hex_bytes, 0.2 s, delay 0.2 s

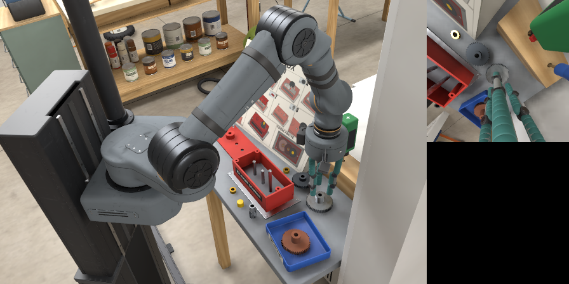R 206 793 710, -1 100 -1, 88 1 47, 36. Base. Camera 1722, -7 64 76, 99 11 0

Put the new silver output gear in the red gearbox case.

800800800800800800B86800800800
